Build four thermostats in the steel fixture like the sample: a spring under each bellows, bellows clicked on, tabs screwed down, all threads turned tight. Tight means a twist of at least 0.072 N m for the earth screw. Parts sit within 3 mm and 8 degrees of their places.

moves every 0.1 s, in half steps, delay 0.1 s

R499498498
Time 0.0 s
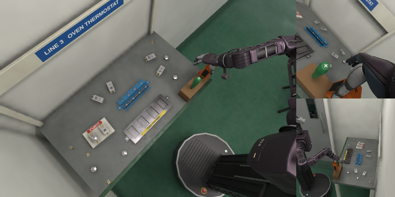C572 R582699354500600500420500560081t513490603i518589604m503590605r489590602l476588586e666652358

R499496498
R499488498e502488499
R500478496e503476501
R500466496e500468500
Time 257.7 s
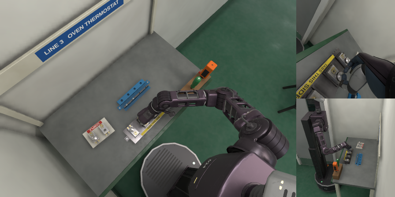C572 R511734296487598516430503429000t514527590i516544592m505536558r492534551l482533546e596684309

R500518496
R499510498
R499506498
hold
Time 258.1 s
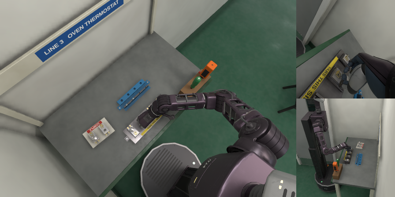C572 R511738295488598516430503428000t514527590i516544592m505536558r492534551l482533546e596685307

hold
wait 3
R504502498496500502500t501503500i501496498
R505502497493500503500
R505504497
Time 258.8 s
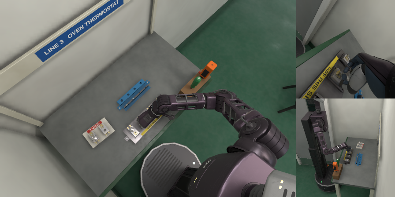C572 R511738294488598515430502428001t514527591i516544592m505536558r492534551l482533546e596685307

R502504499
R499504498
hold
hold
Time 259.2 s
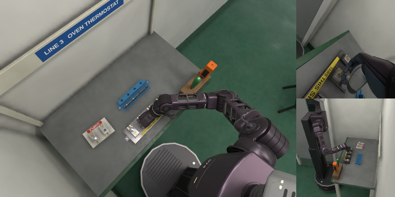C572 R512739294486598512430499428000t515527592i516543592m505536558r492534551l482533546e597685307

R499500498
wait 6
R496500497504502494500
R496498495508502489500
R495498494514502487500
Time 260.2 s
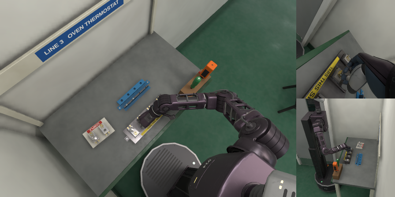C572 R512739294487598513430500428000t515527592i516543592m505536558r492534551l482533546e597685307

R496498495515502489500
R497500499
R497500499503500496500
R499502498
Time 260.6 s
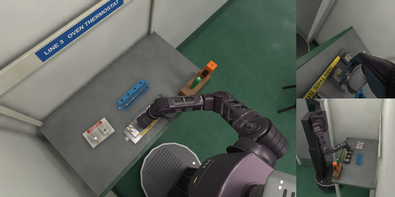C572 R511739294495598521429512430000t515527592i516543592m505536558r492534551l482533546e593686306

hold
hold
R499500498
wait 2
R498502501
hold
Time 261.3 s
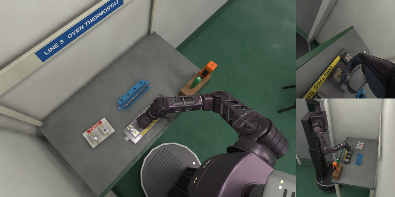C572 R511739294496598521430512430000t515527592i516543592m505536558r492534551l482533546e593686306

R498504501t500504498i500498499
R497504499
hold
R497504499
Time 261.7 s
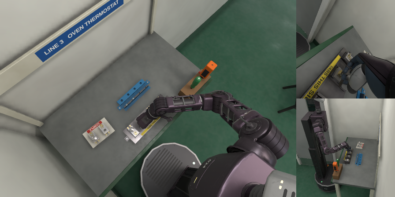C572 R511740294496598521430512430000t515527592i516543592m505536558r492534551l482533546e592686306

hold
hold
R499504498
hold
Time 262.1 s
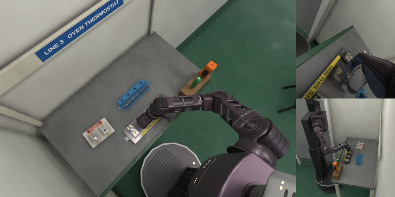C572 R511740294496598521430512430001t514527591i516543592m505536558r492534551l482533546e592686306

hold
hold
hold
R500502500
R500500500
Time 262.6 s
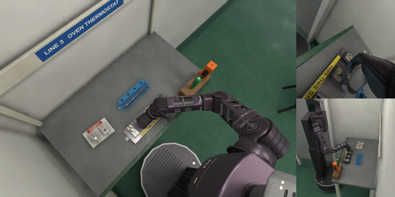C572 R511740294496598521430512430001t514527591i516543591m505536558r492534551l482533546e592686306

R499496498
R499494498
R499494498
R500494500
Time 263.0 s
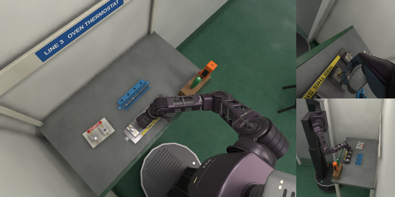C572 R511739294496598521430512430000t514527591i516543592m505536558r492534551l482533546e592686306

hold
R499498498
hold
hold
hold
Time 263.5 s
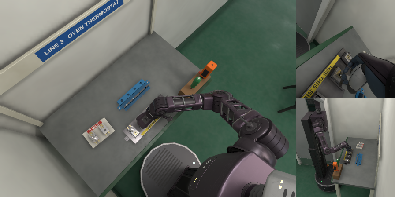C572 R511739294496598521430512430000t514527591i516543592m505536558r492534551l482533546e592686307

R502500499490500494500
R502500499481500487500
R500500500482500491500
R499502498
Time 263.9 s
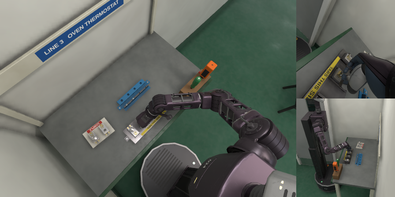C572 R511739294501599513430510429000t514527591i516543592m505536558r492534551l482533546e591685308

hold
hold
R499500498
hold
hold
